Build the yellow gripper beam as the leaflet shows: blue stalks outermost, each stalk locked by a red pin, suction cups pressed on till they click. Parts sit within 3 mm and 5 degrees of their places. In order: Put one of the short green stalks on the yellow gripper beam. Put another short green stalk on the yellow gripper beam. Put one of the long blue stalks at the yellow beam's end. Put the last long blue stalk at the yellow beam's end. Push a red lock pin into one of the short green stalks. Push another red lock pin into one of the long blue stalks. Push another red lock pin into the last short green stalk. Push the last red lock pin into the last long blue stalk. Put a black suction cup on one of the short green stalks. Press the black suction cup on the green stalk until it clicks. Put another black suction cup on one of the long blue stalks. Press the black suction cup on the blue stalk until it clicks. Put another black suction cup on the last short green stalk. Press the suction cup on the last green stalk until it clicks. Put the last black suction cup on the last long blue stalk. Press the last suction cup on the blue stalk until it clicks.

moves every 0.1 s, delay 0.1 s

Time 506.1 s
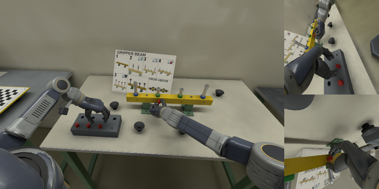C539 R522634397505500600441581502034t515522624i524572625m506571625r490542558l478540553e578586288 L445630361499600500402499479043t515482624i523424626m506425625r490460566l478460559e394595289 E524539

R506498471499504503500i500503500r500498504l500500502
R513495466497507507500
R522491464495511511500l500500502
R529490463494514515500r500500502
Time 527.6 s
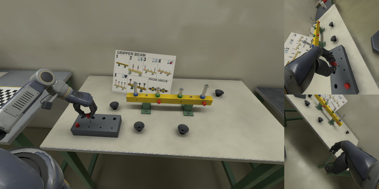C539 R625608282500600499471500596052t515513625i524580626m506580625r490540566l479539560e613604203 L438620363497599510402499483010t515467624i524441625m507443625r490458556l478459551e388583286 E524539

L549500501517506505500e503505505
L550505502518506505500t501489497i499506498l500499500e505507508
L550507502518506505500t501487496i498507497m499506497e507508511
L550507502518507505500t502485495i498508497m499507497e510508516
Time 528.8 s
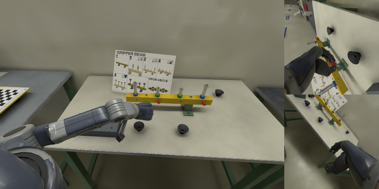C539 R625608282500600499471500596052t515513625i524580626m506580625r490540566l479539560e613604203 L504626371490559581402479504009t515467624i523441625m506443624r490457556l478458551e410598311 E524539

L549510504519506505500
L548510504518506506500
L548510504518506506500
L548510505518506505500
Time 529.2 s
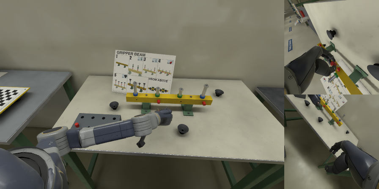C539 R625608282500600499471500596052t515513625i524580626m506580625r490540566l479539560e613604203 L526629374495534594405470506009t515467624i523441625m506443624r490457556l478458551e429607317 E524539

L547510505518507505500
L546510506518507506500
L541509509517505505500e538503506
L534508512514504504500
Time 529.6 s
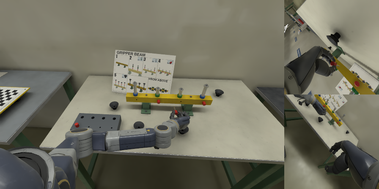C539 R625608282500600499471500596052t515513625i524580626m506580625r490540566l479539560e613604203 L545632376502511599408462506009t515467624i523441625m506443624r490457556l478458551e442611319 E524539

L521505516509503503500
L508502519
L500501514501500500500
Lt501488497m500506498
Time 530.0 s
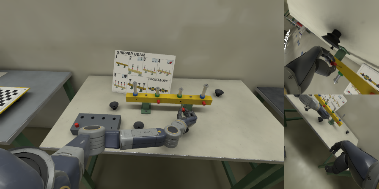C539 R625608282500600499471500596052t515513625i524580626m506580625r490540566l479539560e612604203 L554634383505500600409458504009t515467624i523441625m506443624r490457556l478458551e453609322 E524539

Lt500490497i499507498m500504498
hold
Li499506498m500504498
hold
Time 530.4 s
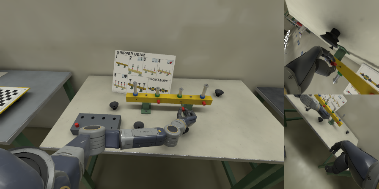C539 R625608282500600500471500596052t515513625i524580626m506580625r490540566l479539560e612604203 L554634383505500600409458505010t515467624i524442625m506443625r490457556l478458551e453610322 E524539

hold
L498499500
L498499500
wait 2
L498499500
L498499502
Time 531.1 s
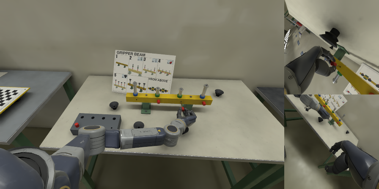C539 R625608282500600500471500596052t515513625i524580626m506580625r490540566l479539560e613604203 L553634383505500600409458504010t515467624i524442625m506443625r490457556l478458551e452610322 E524539

L499499503
L499499503
L499499503
L500499503
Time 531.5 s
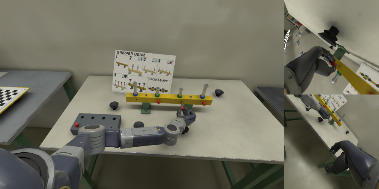C539 R625608282500600500471500596052t515513625i524580626m506580625r490540566l479539560e613604203 L553634385505500600409458504010t515467624i524442625m506443625r490457556l478458551e453609322 E524539

L501499504
L500499505t502490497
L499500505
L498500505
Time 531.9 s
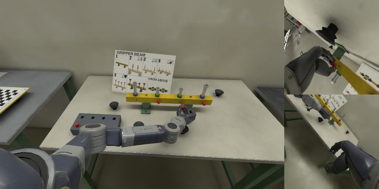C539 R625608282500600500471500596052t515513625i524580626m506580625r490540566l479539560e613604203 L554634387505500600409458504010t515468624i524442625m506443625r490457556l478458551e454608323 E524539

L499499505
L499499505
L499499505
L499499505
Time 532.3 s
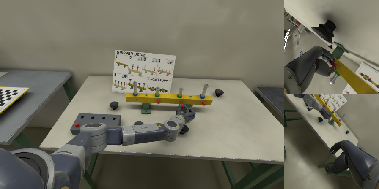C539 R625608282500600500471500596052t515513625i524580626m506580625r490540566l479539560e613604203 L554634390505500600409458504010t515468624i524442625m506443625r490457556l478458551e454608323 E524539

L499499505
L499499505
L499499505
L499499505
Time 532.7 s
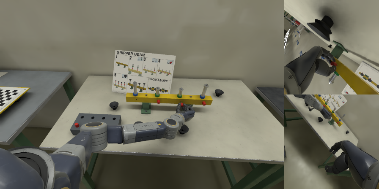C539 R625608282500600500471500596052t515513625i524580626m506580625r490540566l479539560e613604203 L554634392505500600409458504010t515468624i524442625m506443625r490457556l478458551e455607324 E524539

L499499505
L499499505
L499499505
L499499505
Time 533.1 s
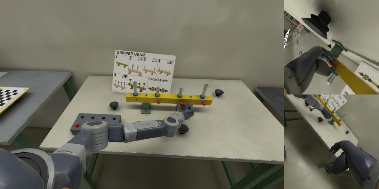C539 R625608282500600500471500596052t515513625i524580626m506580625r490540566l479539560e613604203 L554634394505500600409458504010t515468624i524442625m506443625r490457556l478458551e455606324 E524539

L499499505
L499499505
L499499505
hold
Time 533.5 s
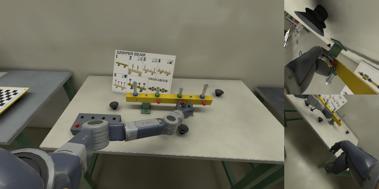C539 R625608282500600500471500596052t515513625i524580626m506580625r490540566l479539560e613604203 L554634397505500600409458505010t515468624i524442625m506443624r490457556l478458551e456606325 E524539

Lt501488497i499507498m500504499
Lt501487496i498508497
Lt501485496i498509497m500505498
Lt501487496i499507497
L499499502t501495499i500503499m500502499
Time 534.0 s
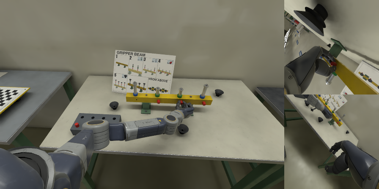C539 R625608282500600500471500596052t515513625i524580626m506580625r490540566l479539560e613604203 L554634397505500600409458505010t515468624i524442625m506444625r490457556l478458551e456606325 E524539

L499499503t500501500i500499500m500499500
Lt500502500i500498500m500498500
Lt500503500i500496500m500496500
L498500501t500504500i500496500m500495500
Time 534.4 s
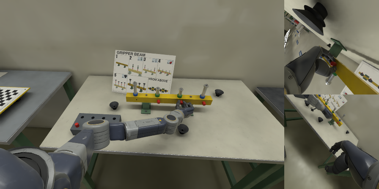C539 R625608282500600500471500596052t515513625i524580626m506580625r490540566l479539560e613604203 L555633398505500600409458505014t515470624i524440625m506442625r490457556l478458551e457605325 E524539

L498500500t500512500i500488501m500486501r500502503l500500502
L497500498t500517500i500487501m500485501r500502506l501502505
L497499495t500517499i500490500r500502506l501504504
L498499487t500504500i500495500m500495500r500500502l501502504
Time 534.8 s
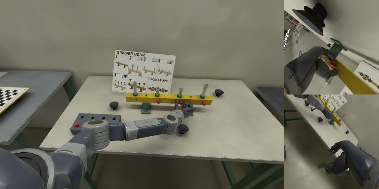C539 R625608282500600499471500596052t515513625i524580626m506580625r490540566l479539560e613604203 L554634397505500600409458504044t515486624i524426626m506426626r490460561l478460555e456606324 E524539

L498499480t500497501r500500502l500500503
L493497473495499499500t500495501r500500502l500499503e489500500
L486494468489498499500t500497500
L480492466482497498500r500500502l501500501
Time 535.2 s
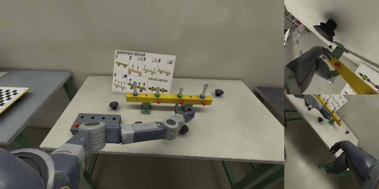C539 R625608282500600500471500596052t515513625i524580626m506580625r490540566l479539560e612604203 L551633385504508600409459507043t515483625i524424626m506424626r490460564l478460559e451606324 E524539

L476490466477496497500r500500502
L475489467475496497500
L475490468474495498500
L474490469474495498500
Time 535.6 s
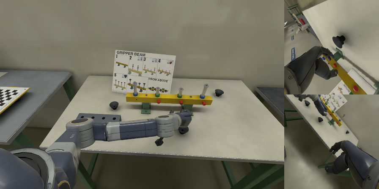C539 R625608282500600500471500596052t515513625i524580626m506580625r490540566l479539560e613604203 L541630371499543590407467514043t515482624i524424626m506424626r490460566l479460559e441602325 E524539

L475490470475496497500e482490501
L479492475479496498500
L484494481484497499500
L491496489491498499500
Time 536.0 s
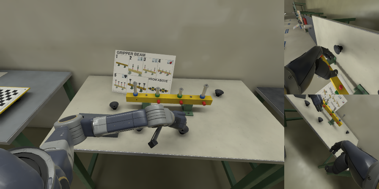C539 R625608282500600500471500596052t515513625i524580626m506580625r490540566l479539560e613604203 L533628359497568573405476519043t515482624i524424626m506424626r490460566l479460559e435600325 E524539

L496499496
hold
L499499499499500500500
hold
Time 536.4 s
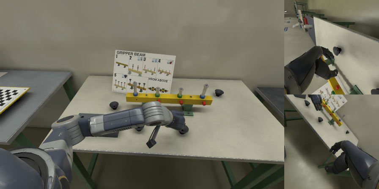C539 R625608282500600500471500596052t515513625i524580626m506580625r490540566l479539560e613604203 L532628358497571571405477519043t515482624i524424626m506424626r490460566l479460559e434600325 E524539

L499499500
hold
B502505504
B505516512
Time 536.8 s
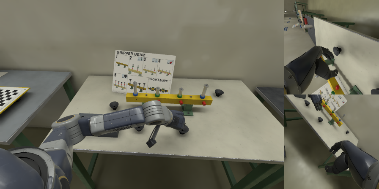C539 R625608282500600500471500596052t515513625i524580626m506580625r490540566l479539560e612604204 L532627358497571571405477519043t515482624i524424626m506424626r490460566l479460559e434600325 E524539

B508528521
B510539530
B512548537
L497500500 B514555542
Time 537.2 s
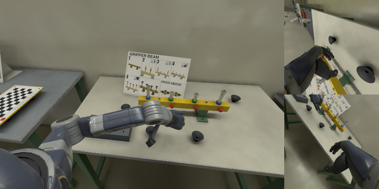C539 R624608283500600500471500596052t515513625i524580626m506580625r490540566l479539560e612604204 L531628359497571571405477519043t515482624i524424626m506424626r490460566l479460559e433600325 E524539

B516559545
B516561547
B515560546
B514556543
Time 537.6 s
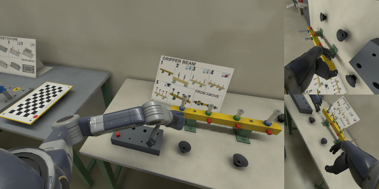C539 R625608282500600499471501596052t515513625i524580626m506580625r490540566l479539560e613604202 L532628358497571571405477519043t515482624i524424626m506424626r490460566l479460559e434600324 E524539

B513550539
B511543533
B509533525
B506521516
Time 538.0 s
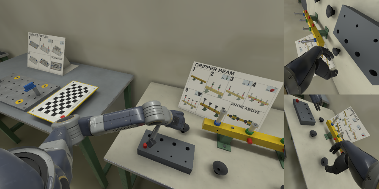C539 R626608282500600499471501596052t515513625i524580626m506580625r490540566l479539560e614604202 L532628357497571571404477519043t515482624i524424626m506424626r490460566l479460559e435600324 E524539

B502508507
hold
hold
hold
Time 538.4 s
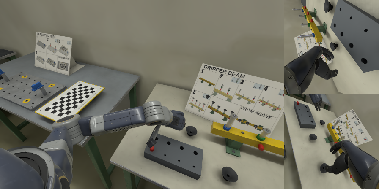C539 R625608282500600500471500596052t515513625i524580626m506580625r490540566l479539560e612604203 L532627358497571571405477519043t515482624i524424626m506424626r490460566l479460559e434600325 E524539

hold
hold
hold
hold
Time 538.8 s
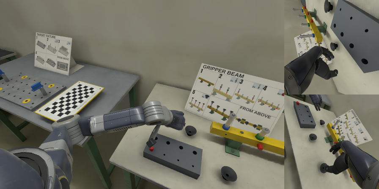C539 R625608282500600499471501596052t515513625i524580626m506580625r490540566l479539560e613604203 L532628358497571571405477519043t515482624i524424626m506424626r490460566l479460559e435600324 E524539

hold
E493501
E471504
E438510
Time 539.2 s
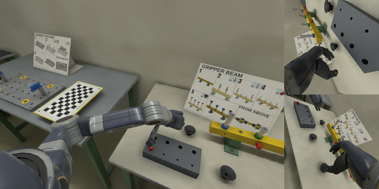C539 R624608284500600500470500595052t515513625i524580626m506580625r490540566l479539560e613604205 L530628359496571571404477517043t515482624i524424626m506424626r490460566l479460559e433600324 E523539

E408515
E391518
E392517
E413514
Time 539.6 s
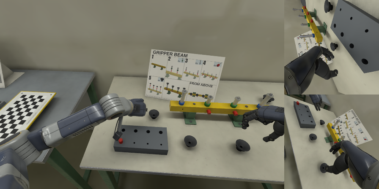C543 R589607333500600499431500573052t515513625i524580626m506580625r490540566l479539560e613602257 L472626360466571562406477474043t515482624i524424626m506424626r490460566l479460559e399598286 E498543

E447508
hold
hold
hold
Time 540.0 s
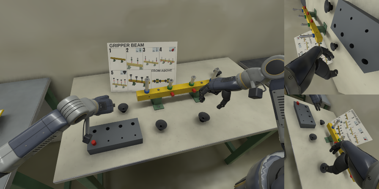C545 R569606348500600499419500559052t515513625i524580626m506580625r490540566l479539560e607602277 L449626353455571555412477458043t515482624i524424626m506424626r490460566l479460559e391598268 E487545

hold
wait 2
L498498489495501496500
L496496478488502492500
L495494469483502488500
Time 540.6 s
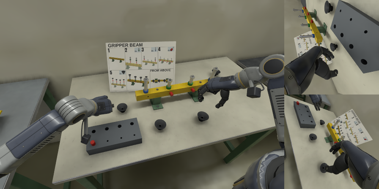C545 R569606349500600499419500559052t515513625i524580626m506580625r490540566l479539560e607602278 L449626351457573553412478459043t515482624i524424626m506424626r490460566l479460559e390598266 E487545

L495494463480503486500
L494494461479504485500
L494495462479503484500
L494497462479503484500e495503484
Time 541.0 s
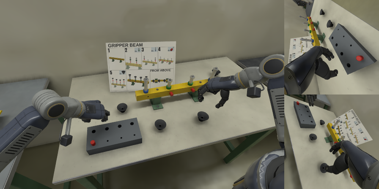C545 R569606349500600499419500559052t515513625i524580626m506580625r490540566l479539560e607602278 L448624333478594528406487469043t515482624i524424626m506424626r490460566l479460559e386598258 E487545

L495500463479503485500
L496507472484503489500
L498513482490502493500
L499510491494500496500
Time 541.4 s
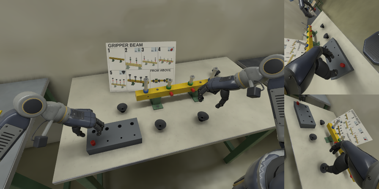C545 R569606349500600499419500559052t515513625i524580626m506580625r490540566l479539560e607602278 L447626319498600503403499475043t515482624i524424626m506424626r490460566l479460559e386601252 E487545

L499503496498500499500
hold
hold
L500507499t500496500i500505500m500505500
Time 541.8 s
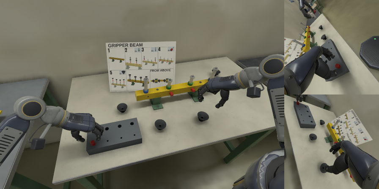C545 R569606349500600499419500559052t515513625i524580626m506580625r490540566l479539560e607602278 L447628318500600500403500476043t515482624i524424626m506424626r490460566l479460559e386602251 E487545

L499514500t500495500i500506500
L499516500i500506500m500506500
L500514499t500496500i500506500m500506500
L500513499500500500500t500496500i500506500m500506500
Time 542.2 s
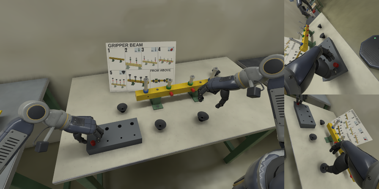C545 R569606349500600499419500559052t515513625i524580626m506580625r490540566l479539560e607602278 L447634318500600500403500475030t515477624i524432626m506432626r490460566l479460559e388605249 E487545

L500511499t500496500i500506500m500506500
L500506498t500496500i500506500m500506500
Lt500496500i500506500m500506500
L499500499t500496500i500506500m500506500
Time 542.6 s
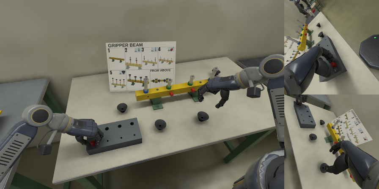C545 R569606349500600499419500559052t515513625i524580626m506580625r490540566l479539560e607602278 L447637318500600500403500476018t515472624i524440626m506439626r490460566l479460559e388607248 E487545

Lt500495500i500506500m500506500
Lt499495500i500507500m500501500
Lt500499500i499503499m500502499
Lt500493498i498504498m499506497r500500499
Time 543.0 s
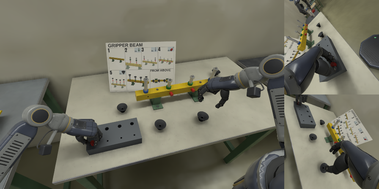C545 R569606349500600499419500559052t515513625i524580626m506580625r490540566l479539560e607602278 L447637318500600500403500476012t515470625i525444627m507442626r490460566l479460559e388607248 E487545

Lt501487496i498506497m499508496r500500497l500500497
hold
Lr500500497
L500497499r500500497l501499498
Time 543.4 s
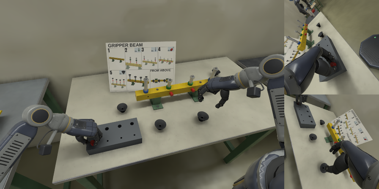C545 R569606349500600499419500559052t515513625i524580626m506580625r490540566l479539560e607602278 L446637318500600500403500475010t515469624i524444626m506443625r490460562l479460556e388607248 E487545

L500488499l501499498e495492504
L500477499r500499497l501499498
L500471499l500500498
L501469499
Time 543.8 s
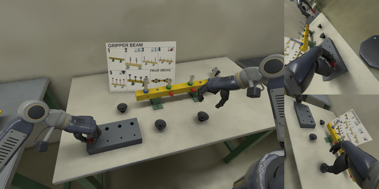C545 R569606349500600499419500559052t515513625i524580626m506580625r490540566l479539560e607602278 L447629318500600500403500475010t515469624i524445626m506443625r490459559l479459554e386602251 E487545

L508470502504502503500r500499498l500500498
L516474506508505507500
L525484511512508511500e501479530
L531494514516509513500r500499498l500499499e506481532
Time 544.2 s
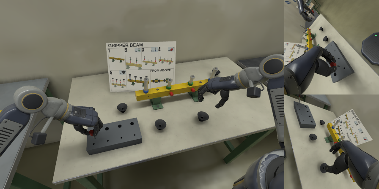C545 R569606349500600499419500559052t515513625i524580626m506580625r490540566l479539560e607602278 L453618321490599511402492482010t515469624i524445626m506443625r490459557l479459552e385595261 E487545

L533502514517510514500t501488496i498506497e511485532
L533506514517510514500t501486496i498507497m500507497r500499499
L533508514517510514500t501484495i498508497m500508497
L532509514517510514500
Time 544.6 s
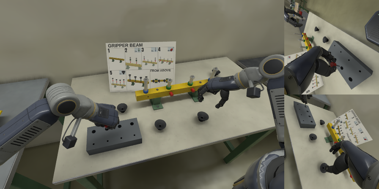C545 R569606349500600499419500559052t515513625i524580626m506580625r490540566l479539560e607602278 L467620330473588538404474492010t515468624i524444625m506443626r490458556l478458551e391589275 E487545

L532509514518511514500m500509496
L532509515518511514500
L532509515517510514500e530490529
L531510514517510514500e532490527
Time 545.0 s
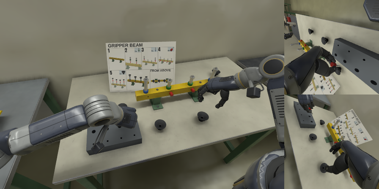C545 R569606349500600499419500559052t515513625i524580626m506580625r490540566l479539560e607602278 L481624338463568563411454498010t515468624i524445625m507443626r490457556l478458551e403585289 E487545

L531510515517510514500
L530510515517510514500
L530510515518510514500
L530511515517511514500
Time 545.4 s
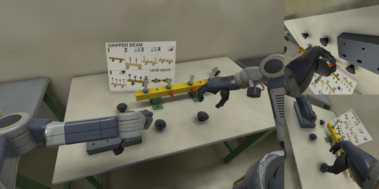C545 R569606349500600499419500559052t515513625i524580626m506580625r490540566l479539560e607602278 L495627346462540583423436496010t515469624i524445625m507443626r490457556l478458551e419582298 E487545

L529511516517511515500
L528511517517510514500
L526510518516509513500
L521509520514508512500e528499504
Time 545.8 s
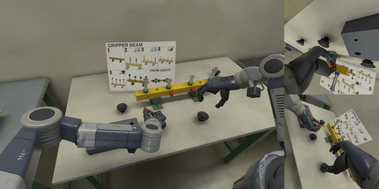C545 R569606348500600499419500559052t515513625i524580626m506580625r490540566l479539560e607602278 L508630354470510595438423489010t515468624i524445625m507443626r490457556l478458551e435583302 E487545

L510506521509506508500e517496503
L501503519504503503500
L497501512501501501500
Lt501489497i499505498m499506497
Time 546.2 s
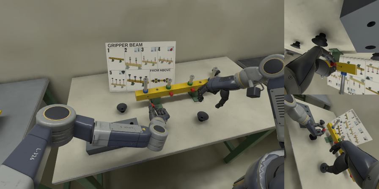C545 R569606348500600499419500559052t515513625i524580626m506580625r490540566l479539560e606602278 L511632362476500597443419485010t515469624i524445625m507443626r490457556l478458551e439582303 E487545

hold
hold
hold
L498500500
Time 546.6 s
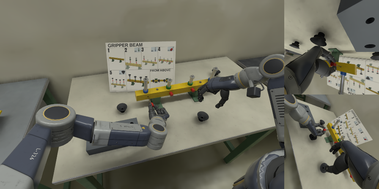C545 R569606348500600499419500559052t515513625i524580626m506580625r490540566l479539560e607602278 L511632363476500597443419486010t515469624i524444625m506443626r490457556l478458551e439582303 E487545

L497500502
L497499502
L498499502
L499499503
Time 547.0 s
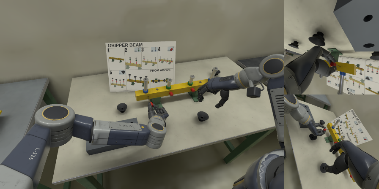C545 R569606348500600499419500559052t515513625i524580626m506580625r490540566l479539560e607602278 L510632364476500597443419486010t515469624i524444625m506443626r490457556l478458551e439582303 E487545

L500499504
L500499504
L498499504
L497500504
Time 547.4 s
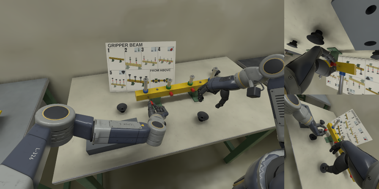C545 R569606348500600499419500559052t515513625i524580626m506580625r490540566l479539560e606602278 L510632366476500597443419486010t515469624i524444625m506443626r490457556l478458551e439581303 E487545

L497500505
L497500504
L497500504
L498500504
